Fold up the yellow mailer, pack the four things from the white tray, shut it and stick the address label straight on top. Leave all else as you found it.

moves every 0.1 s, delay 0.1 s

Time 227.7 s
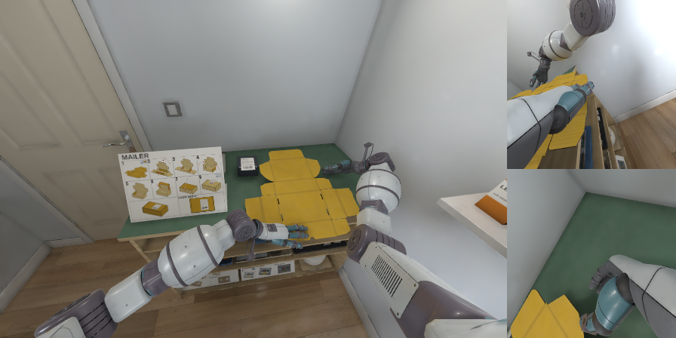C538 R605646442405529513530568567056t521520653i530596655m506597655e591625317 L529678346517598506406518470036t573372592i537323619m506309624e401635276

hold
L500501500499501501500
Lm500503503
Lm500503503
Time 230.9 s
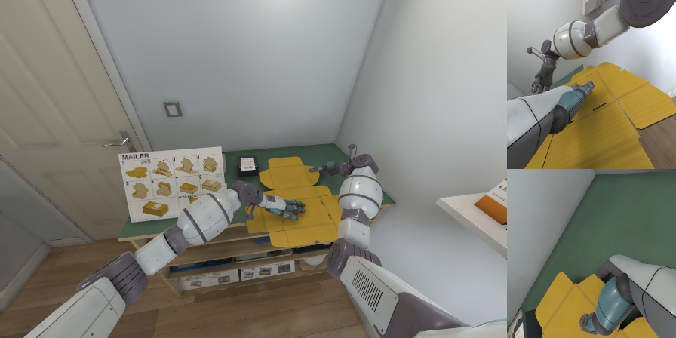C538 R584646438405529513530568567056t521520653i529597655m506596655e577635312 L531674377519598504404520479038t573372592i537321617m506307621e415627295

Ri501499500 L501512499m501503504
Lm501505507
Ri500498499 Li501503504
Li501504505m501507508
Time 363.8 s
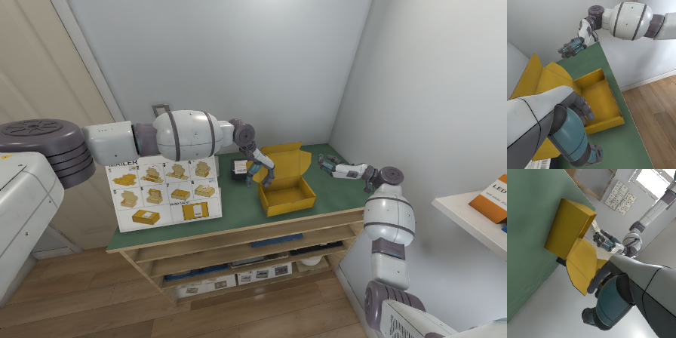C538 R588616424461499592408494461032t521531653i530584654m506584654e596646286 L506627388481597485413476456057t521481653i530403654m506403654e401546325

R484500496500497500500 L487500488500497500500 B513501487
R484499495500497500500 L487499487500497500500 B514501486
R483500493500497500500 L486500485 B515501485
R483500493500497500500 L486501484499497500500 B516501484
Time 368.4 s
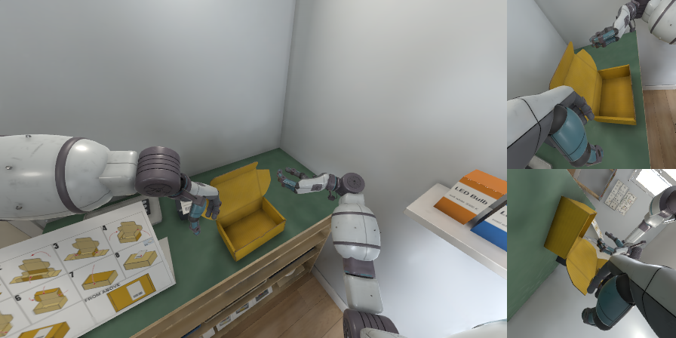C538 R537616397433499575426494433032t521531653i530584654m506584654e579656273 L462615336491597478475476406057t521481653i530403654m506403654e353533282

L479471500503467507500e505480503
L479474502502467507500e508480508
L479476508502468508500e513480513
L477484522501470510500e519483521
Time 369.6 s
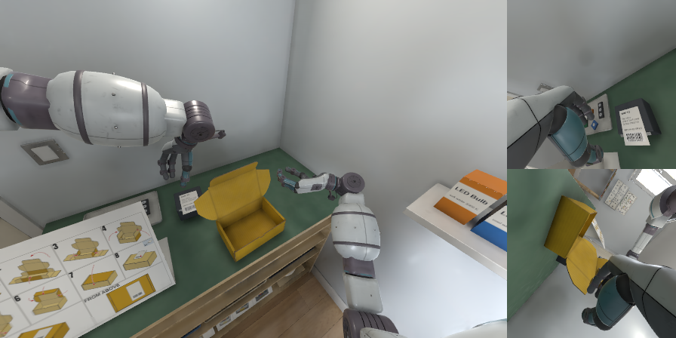C538 R536617397433499575425494434032t521531653i530584654m506584654e579656273 L430602373480593468585501448057t521481653i530403654m506403654e381513307

L447521494505486502500e475513484
L443522482506488499500e464513472
L443524477506488498500e462514468
L445524477506489498500e462515465
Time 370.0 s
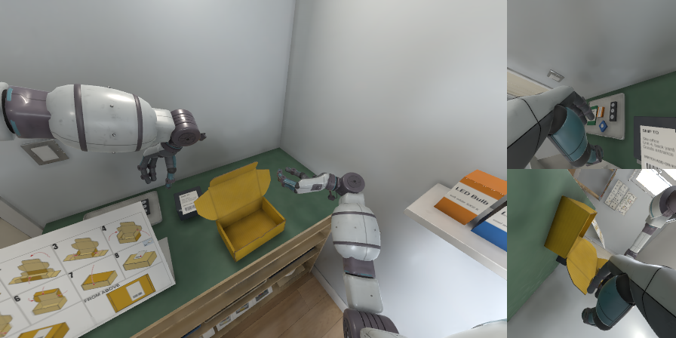C538 R537617397433499575426494433032t521531653i530584654m506584654e579656273 L410610370484594471594505467057t521481653i530403654m506403654e369518297

L445526478505488498500e465516465
L447528481505488498500
L450532483505488499500e472525470
L455540488505488499500e480529479
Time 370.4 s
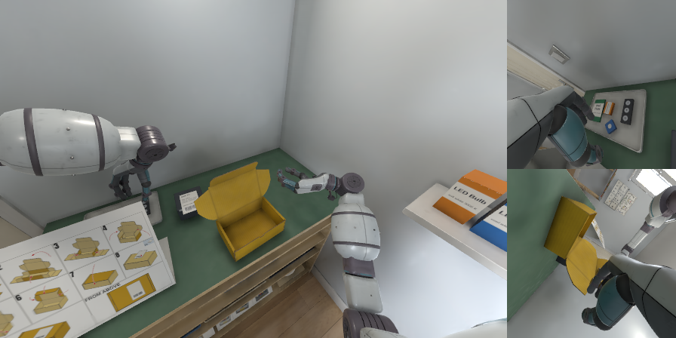C538 R536617397433499575426494433032t521531653i530584654m506584654e579656274 L388621362492597476599504484057t521481653i530403654m506403654e355526284

L461546493504487500500e488528489
L468545498503488500500e495523497
L475542499502489500500e498521501
L485525500
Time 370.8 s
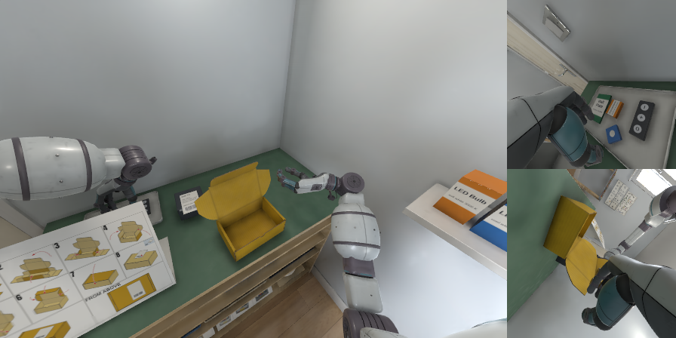C538 R537617397433499575426494433032t521531653i530584654m506584654e579656273 L373639359497598479600504501057t521481653i530403654m506403654e352537281

L494508500502498501500
hold
L501500499
hold
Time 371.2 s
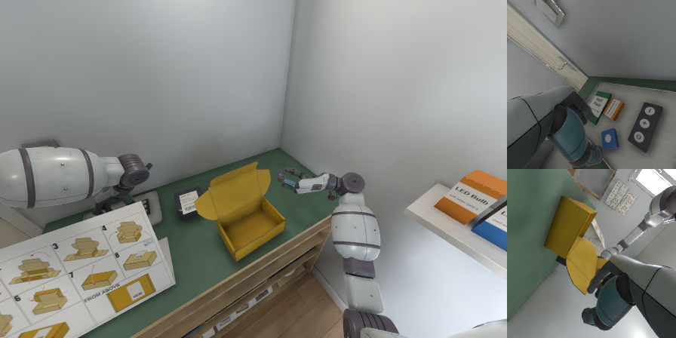C538 R537616397433499575426494433032t521531653i530584654m506584654e579656273 L370643359497598481600504505057t521481653i530403654m506403654e352538281

hold
L501511505497498500500t500499500i500501500m500501500
L501521508494496500500
L502527507495497500500
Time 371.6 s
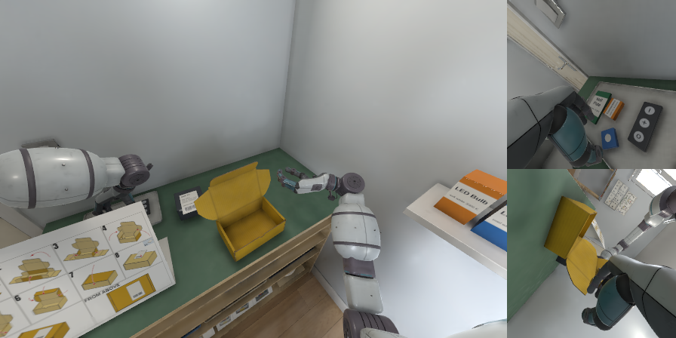C538 R537616397433499575426494433032t521531653i530584654m506584654e579656274 L370646360497598478600505507056t522480653i530403654m506404654e355541285

L501525504e509511512
L500523501
L500522499500500500500
L499515498
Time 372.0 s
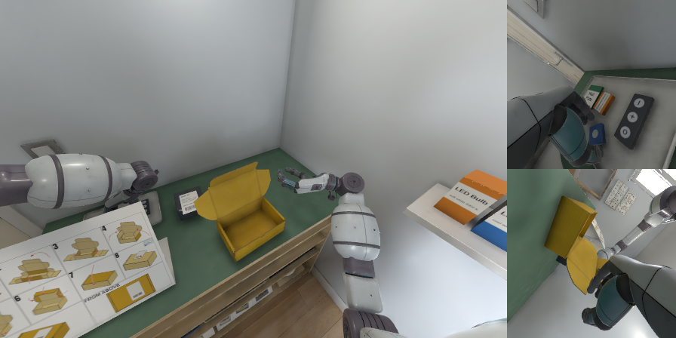C538 R536617397433499575426494433032t521531653i530584654m506584654e579656273 L371656361497597475600505509055t522480653i530404654m506404654e358545289

hold
Lt501501501
hold
Lt501500501i500502500m500501500
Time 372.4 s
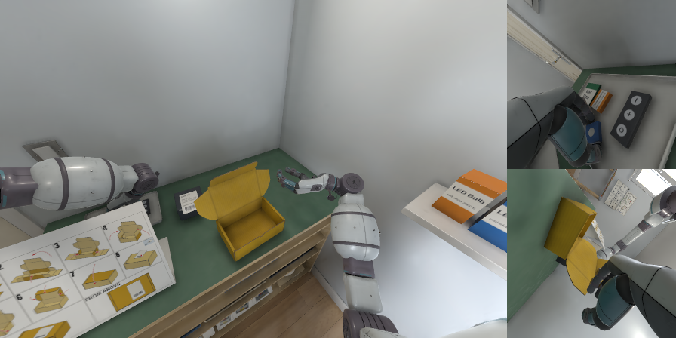C538 R536617397433499575426494433032t521531653i530584654m506584654e579656274 L370657362499597475600503509054t520478653i530404654m506404654e357546289

L499507498t501497500i500505500m500505500
Lt501496500
Li500505500m500505500
Li500505500m500505500
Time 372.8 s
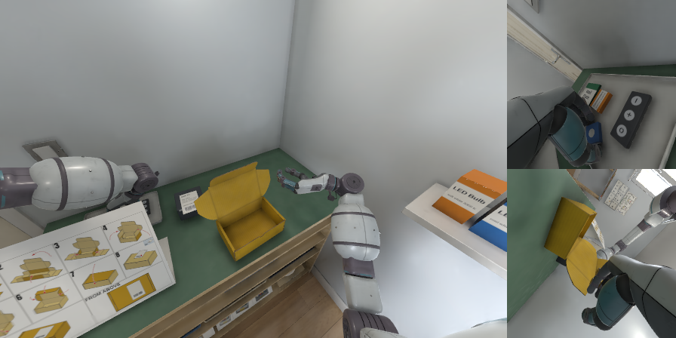C538 R536617397433499575426494433032t521531653i530584654m506584654e579656274 L370657362499597476600503509051t520478653i530405655m506409654e357546289

Li500505500
Lt501496500i500506500m500505500
Lt501500500m500505500
Li500507499m500499500
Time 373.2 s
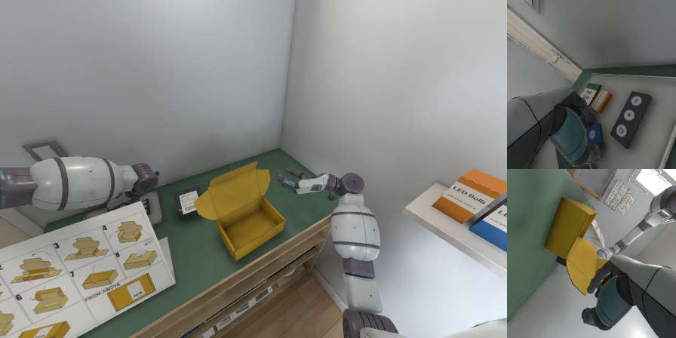C538 R536617397433499575426494433032t521531653i530584654m506584654e579656274 L370657362499597476600504509048t520479653i530407655m506414654e357546289

Li500507499m500498500
hold
Li500505500
hold
Li500505500
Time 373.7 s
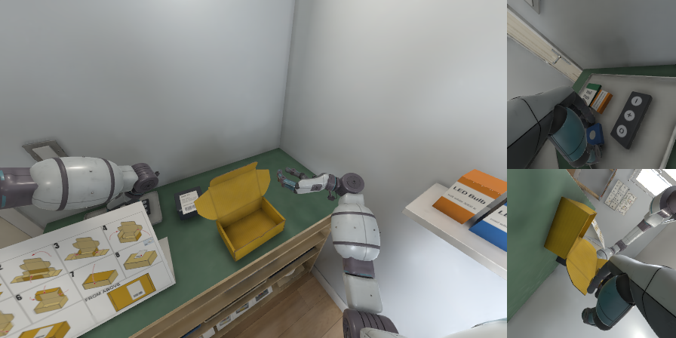C538 R536617397433499575426494433032t521531653i530584654m506584654e579656274 L370657362498597476599504509047t520480653i530412655m506412654e357546289

Li500506500
Li500507500
Li500508499
Li500509499
Li500510499
hold
Li500510499
Li500511499
hold
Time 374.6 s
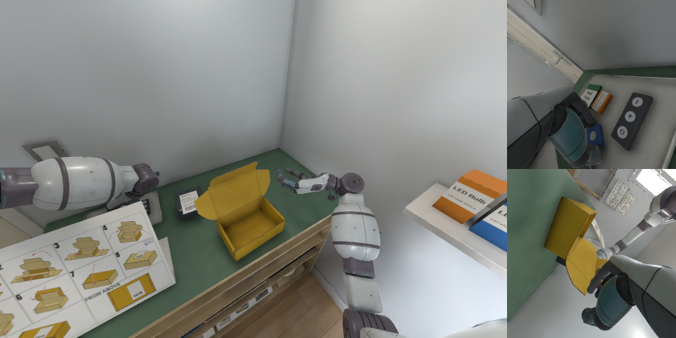C538 R536617397433499575426494433032t521531653i530584654m506584654e579656274 L370657362497597476599506509047t520481653i529416656m506412654e357546289

Li501513498
Li501514498
hold
Li500515498
Li500515497
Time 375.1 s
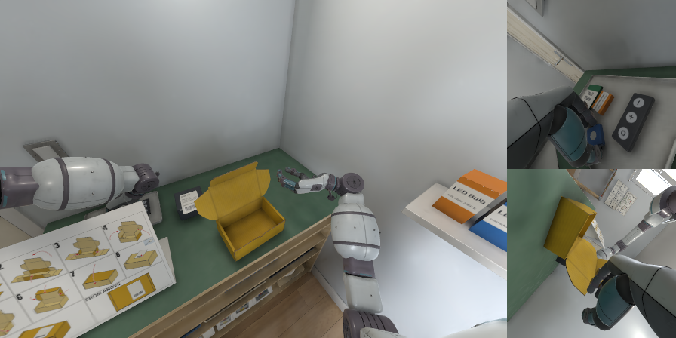C538 R536617397433499575426494433032t521531653i530584654m506584654e579656274 L369657362496597476599507509044t520480653i530419657m506412654e358546290

Li500516497
Lt501495500i500513496m500501500
Lt501490499i499516495m500503499
Lt502486499i499519494m500504499
hold
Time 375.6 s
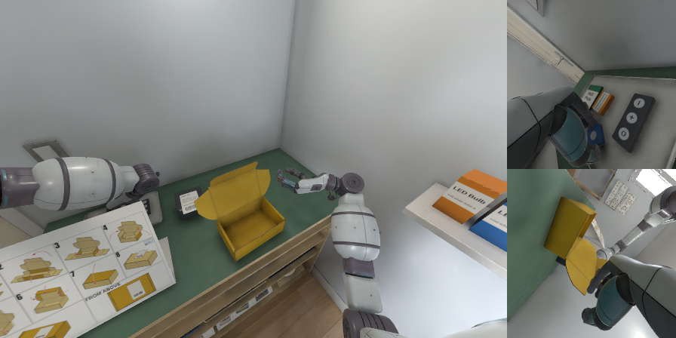C538 R536617397433499575426494433032t521531653i530584654m506584654e579656274 L369657362495597476599507509040t520478653i530420657m506414654e358546290

Lt502487498i500520494m500503499
Lt502486498i500521494
hold
hold
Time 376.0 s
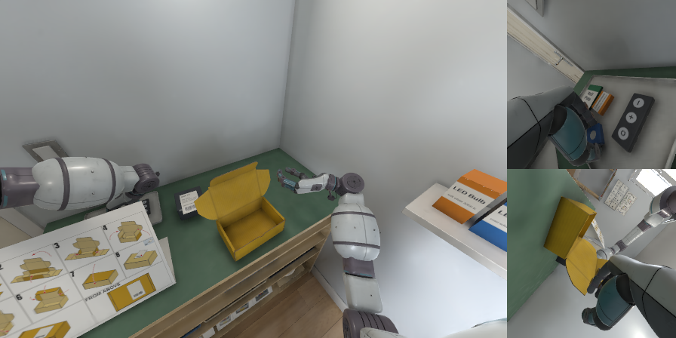C538 R536617397433499575426494433032t521531653i530584654m506584654e579656274 L369657362495597476599507509037t520476653i530420657m506417653e358546290

L502502499
L502493499
L502480499
L501470500t503488498i499517495e495483493
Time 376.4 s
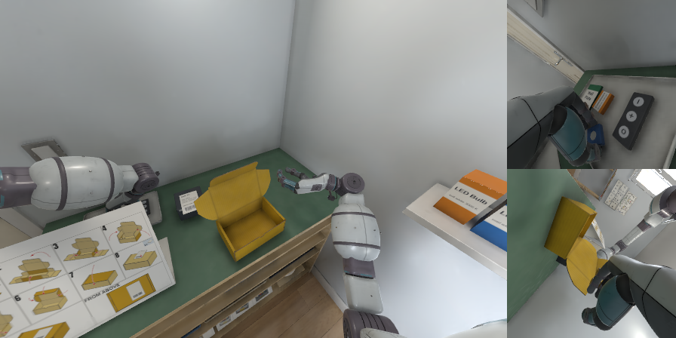C538 R537616397433499575426494433032t521531653i530584654m506584654e579656273 L371653361497597475599506509038t519478653i531422657m506418653e357544287

L500478499t503491499i499514496m500499501
L500492499t503492499
Lt502490499i499513497
hold
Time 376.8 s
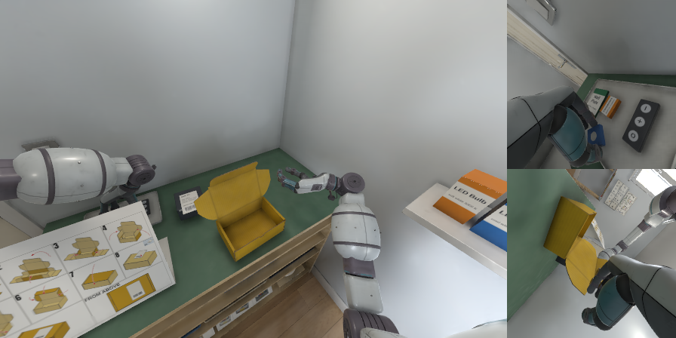C538 R537616397433499575426494433032t521531653i530584654m506584654e579656273 L370647361497597475599505509040t520480653i530424657m506417654e356540286

Li499512497
hold
L501501499
L501502499
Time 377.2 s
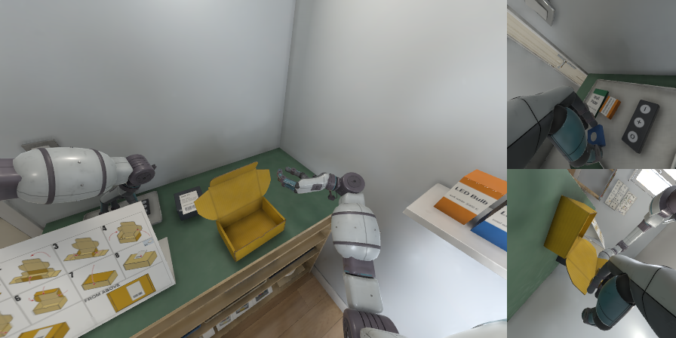C538 R537616397433499575426494433032t521531653i530584654m506584654e579656273 L370647361497597475599505509040t520480653i530424657m506417654e356540286

hold
hold
hold
hold
hold
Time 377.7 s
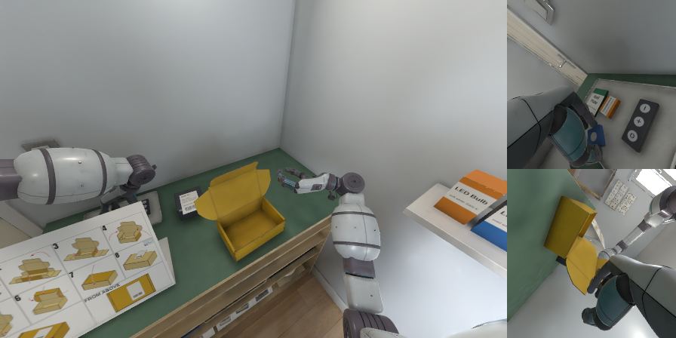C538 R537616397433499575426494433032t521531653i530584654m506584654e579656273 L370647361497597475600505509040t520480653i530424657m506417654e356540286

hold
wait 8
L507486500500501501500
L515471500499503501500
L524454501499504502500t502488499e503476501
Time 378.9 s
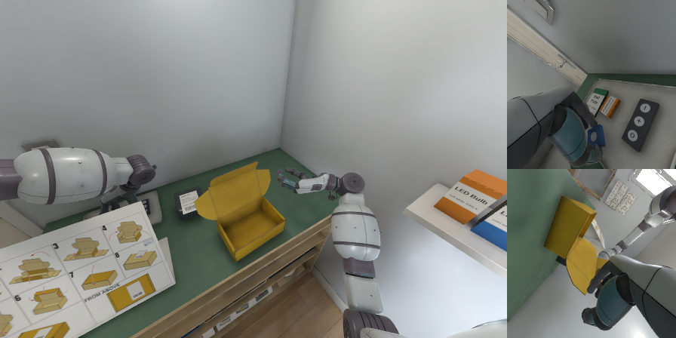C538 R537616397433499575426494433032t521531653i530584654m506584654e579656273 L372644361496597475600506508040t520480653i530424657m506417654e356538286

L529449501498505503500t502486499e507473505
L537449505497506503500t502485498i500513496m500501500e513473512
L543456509496506504500i499514496e520478521
L550465515496505504500t503485498i499515495e529482531
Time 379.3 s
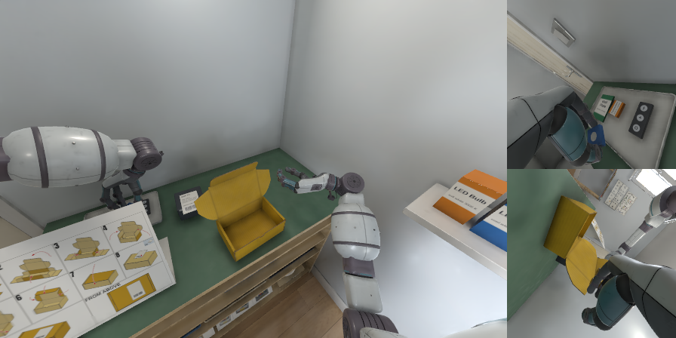C538 R536616397433499575426494433032t521531653i530584654m506584654e579656274 L385624363491596473600509500039t520480653i531424657m506417654e360528291

L556471520496505505500t503484498i499516495m500501500e541476539
L559474522495506505500e552470543
L560474522495506506500t503486499i499515496e560462541
L559474521496506505500t503487499i499514496m500499500e560468537
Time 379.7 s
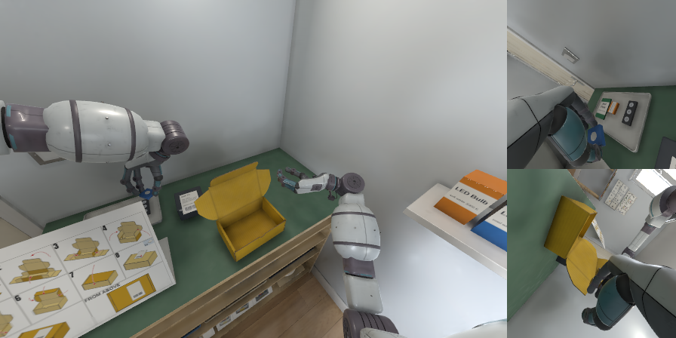C538 R537616397433499575426494434032t521531653i530584654m506584654e579656273 L407612370482593469598516491038t520479653i531424657m506418654e380516306

L557475517496506505500t503488499i499513496e561467530
L551480502497507502500t502489499e545472518
L545483486500508499500t502490499i499512497m500499500e523476504
L536492463502510494500t502489499e495485491
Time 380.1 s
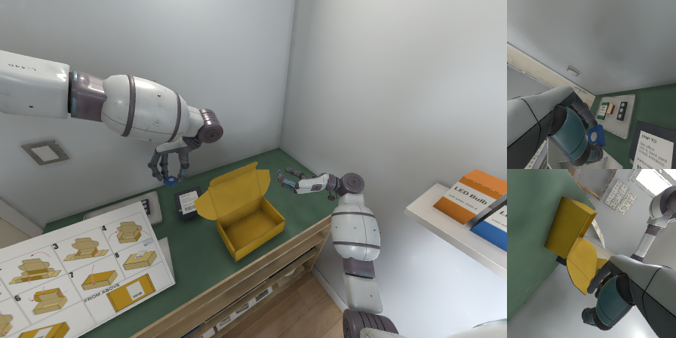C538 R536616397433499575426494434032t521531653i530584654m506584654e579656273 L429602374474591467596521481039t521480654i530424657m506417654e398504314

L529495447503512491500t502486498i499513496e478486481
L525496438503512490500t502484498m500501500e472487477
L526498438503512490500i500514496e474491479
L529501444503512490500t502484498i500515496e481494484
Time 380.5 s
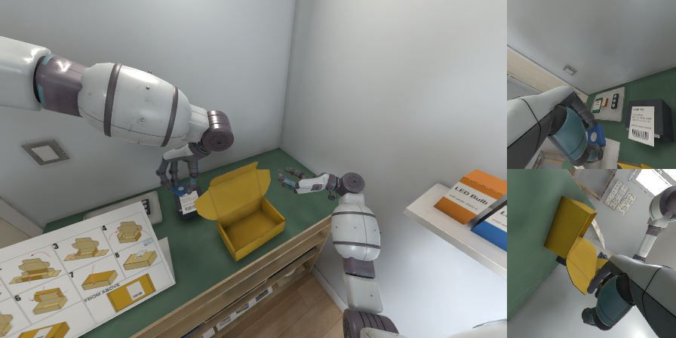C538 R537616397433499575426494433032t521531653i530584654m506584654e579656273 L442600353479595476593512466039t521480654i530424657m506417654e390499307

L534505453503512491500t502483497i500516495m500501499e491498493
L541514471502513493500i499516495e510505509
L549522488502515494500m500501500e526512522
L555529501501515496500t503484498e535515530
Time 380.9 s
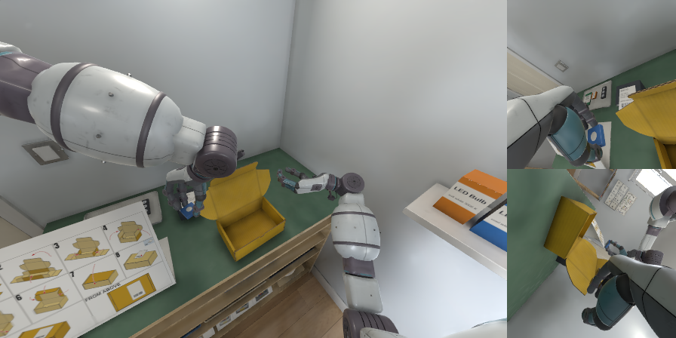C538 R537616397433499575426494433032t521531653i530584654m506584654e579656274 L457604338485598484586505449038t520479653i531424657m506418653e393500310

L557531507502516496500e542519531
L558531509503516497500e544521530
L556532508503516497500e542526528
L549534511501515498500e537533525
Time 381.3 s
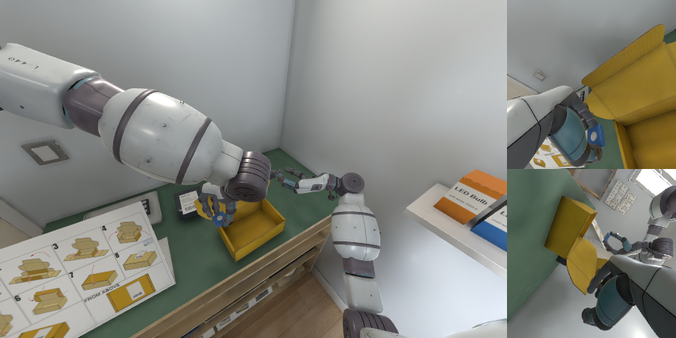C538 R536617397433499575426494433032t521531653i530584654m506584654e579656273 L480616340486599490573504431038t520479653i531424657m506419654e411508322

L539538516500514500500
L523540523498512504500
L509538525497509507500
L501525517498505505500
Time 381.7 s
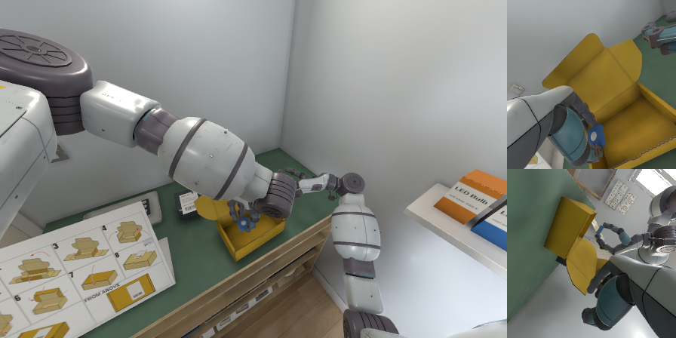C538 R536616397433499575426494434032t521531653i530584654m506584654e579656273 L494631347480598491559504419038t520479653i531424657m506419654e424520330

hold
hold
Lt504487499i499513496m500499500
Lt504491499i499512496m500498500
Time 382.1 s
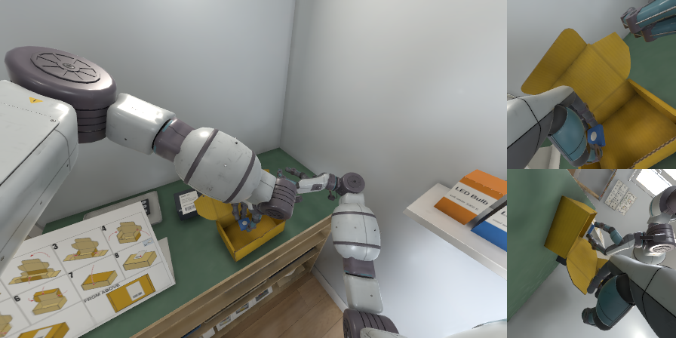C538 R537616397433499575426494433032t521531653i530584654m506584654e579656273 L494635350477597490556505417038t520479653i531424657m506419654e425522330

L500501501
L500501502
L500500502t501488499i499511497
hold
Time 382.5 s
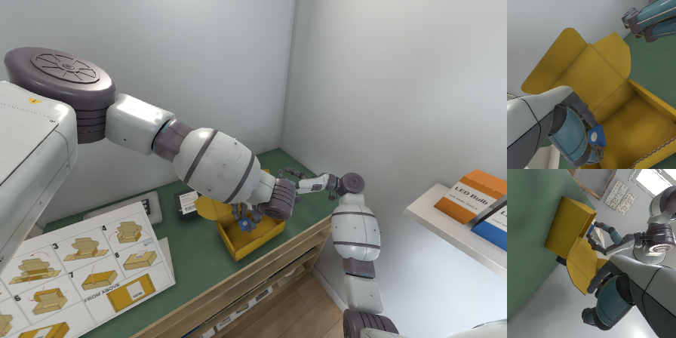C538 R537616397433499575426494433032t521531653i530584654m506584654e579656273 L494636350477597491556505417040t522481653i530424657m506417654e425522330

hold
hold
hold
L498515503
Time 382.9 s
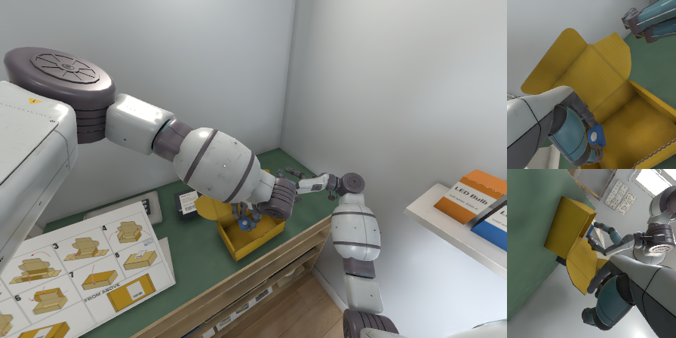C538 R537616397433499575426494433032t521531653i530584654m506584654e579656273 L494636351477597491556505417040t521480654i530424657m506417654e425522330

L497529505e494534504
L497539503e495543505
L498538501500501500500t501486498
L500528500t501485498i500513497e501526502
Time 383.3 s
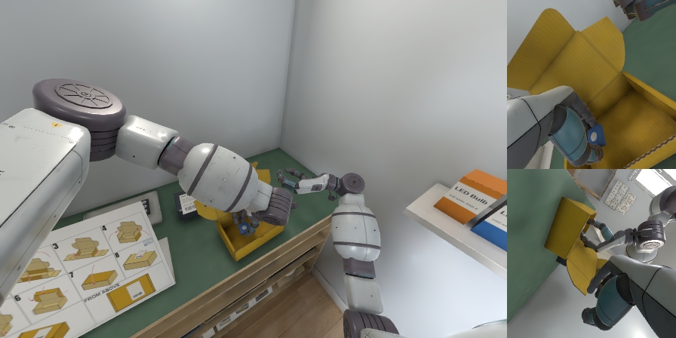C538 R537616397433499575426494433032t521531653i530584654m506584654e580656273 L493649352477597490556505417040t521480653i530424657m506417654e425535332

L501519499t502484498m500501500e497523500
L501512500t502486498e495521499
L500511500t502491499i499512496m500499500e495520499
L500508500
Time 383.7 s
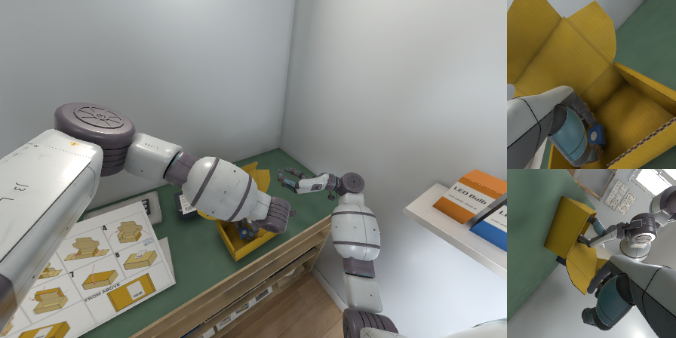C538 R536617397433499575426494433032t521531653i530584654m506584654e579656274 L493656352477597490556505417039t520479653i531423658m506417654e423544332

hold
L500500500t502489499
hold
hold
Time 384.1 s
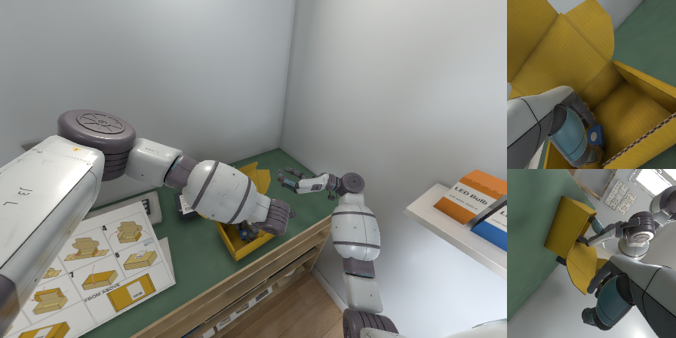C538 R536617397433499575426494433032t521531653i530584654m506584654e579656273 L493656352477597491555505417040t520480653i531424657m506416654e422545332

hold
hold
L499499499
hold
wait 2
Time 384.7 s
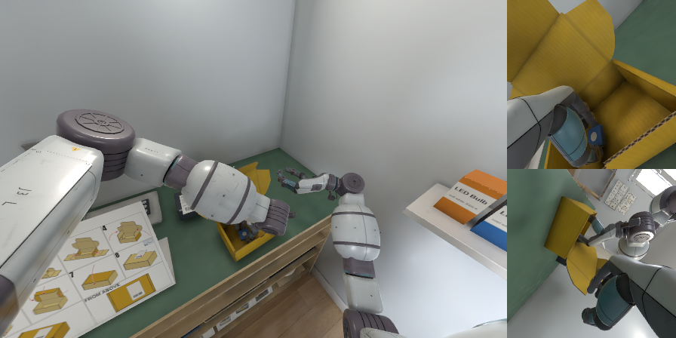C538 R537617397433499575426494433032t521531653i530584654m506584654e579656273 L493656352477597491555505417040t520480653i531424657m506416654e422545332

Lt502491499i499508498
Lt501497500i500503499
Lt500501500i500499500
Lm500499500
Lt500501500m500498500
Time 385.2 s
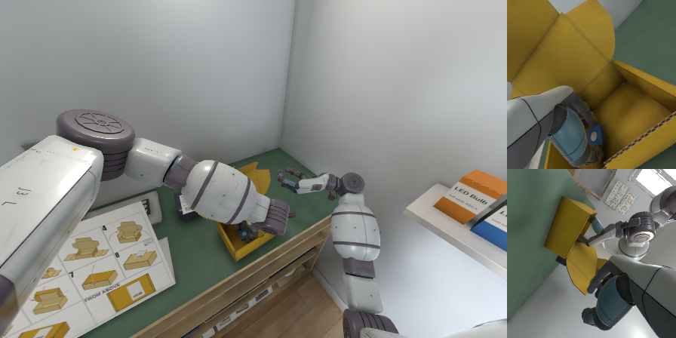C538 R537617397433499575426494433032t521531653i530584654m506584654e579656273 L493656352477597491555505417042t520481653i531422657m506416654e422545332

Lt500501500i500499500m500498500
Lt500503500i500497500m500496500
Lt500504500i500495499m500495501
Lt501501500i499496498m500494501
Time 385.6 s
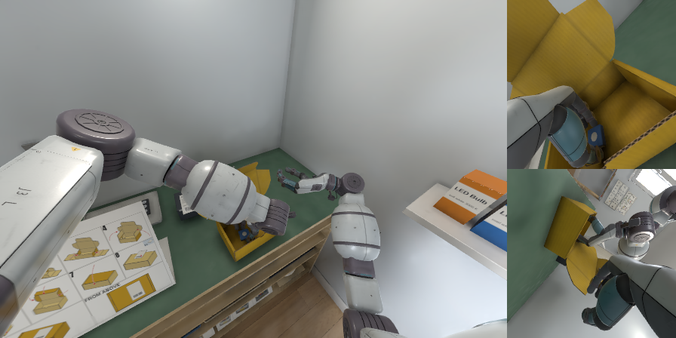C538 R537617397433499575426494433032t521531653i530584654m506584654e579656273 L493656352477597491555505417047t520484653i531420657m506413654e422545332

Lt501497500i499495498
Lt501495500i499494499m500497500
Lt501495500i500492500
Lt500496500
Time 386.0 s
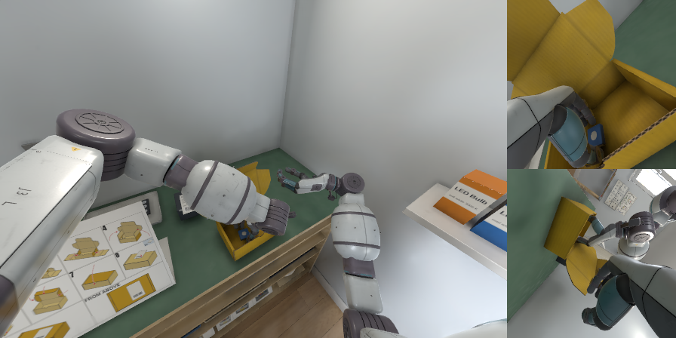C538 R537617397433499575426494433032t521531653i530584654m506584654e579656273 L493656352477597491555505417050t521481653i530414655m506408654e422545332

Lt500496500i500497500
hold
Lt500497500m500501500
hold
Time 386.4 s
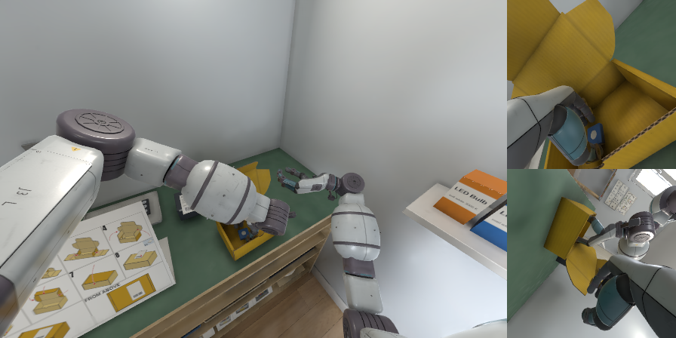C538 R537617397433499575426494433032t521531653i530584654m506584654e579656273 L493656352477597491555505417049t521477653i530409655m506407654e422545332

Lm500502500
hold
L501493500t500503500i500497500m500498500
L502476498t500506500i500493500m500494500
